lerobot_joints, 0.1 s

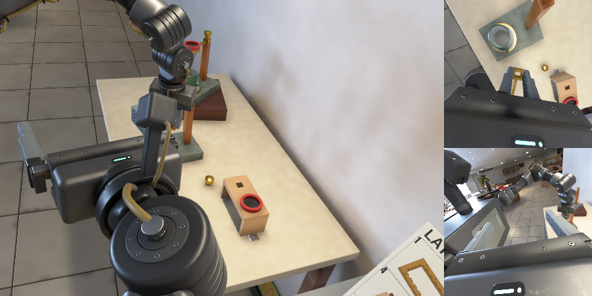R joints 63 56 -18 132 -38 42 -68, 339 -155 1314, -19 98 -7, 98 19 -5, 110. L joints 116 27 -128 95 -68 12 30, 578 299 982, 9 14 -99, 83 -56 0, 20. Torso joints 731. Base. Camera 323 -519 1567, 36 71 -61, 92 -36 13
{"right_j1.pos": 62.6, "right_j2.pos": 55.7, "right_j3.pos": -17.8, "right_j4.pos": 131.8, "right_j5.pos": -38.3, "right_j6.pos": 42.1, "right_j7.pos": -67.9, "right_grip.pos": 100, "left_j1.pos": 115.9, "left_j2.pos": 27.2, "left_j3.pos": -128.3, "left_j4.pos": 95.3, "left_j5.pos": -67.6, "left_j6.pos": 12.4, "left_j7.pos": 29.9, "left_grip.pos": 19, "t1.pos": 730.6, "forward.pos": 0.0, "left.pos": 0.0, "turn_left.pos": 0.0}

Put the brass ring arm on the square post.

{"right_j1.pos": 62.6, "right_j2.pos": 55.7, "right_j3.pos": -17.8, "right_j4.pos": 131.8, "right_j5.pos": -38.3, "right_j6.pos": 42.0, "right_j7.pos": -67.9, "right_grip.pos": 100, "left_j1.pos": 118.4, "left_j2.pos": 29.0, "left_j3.pos": -129.5, "left_j4.pos": 92.7, "left_j5.pos": -66.9, "left_j6.pos": 14.0, "left_j7.pos": 15.3, "left_grip.pos": 8, "t1.pos": 730.7, "forward.pos": 0.0, "left.pos": 0.0, "turn_left.pos": 0.0}
